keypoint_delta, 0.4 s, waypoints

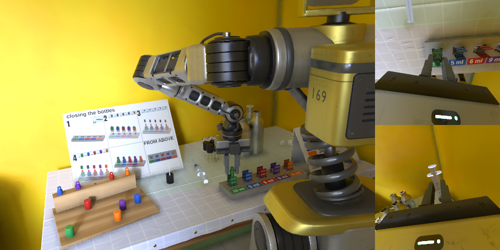R 535 248 1136, -11 2 99, 99 0 11, 15. L 132 464 885, 1 100 0, 100 -1 9, 22. Base. Camera 1293, -1 31 95, 100 4 0

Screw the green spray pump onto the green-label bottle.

R500500500516501501485501498 L501500500480501532519501469 B500500500
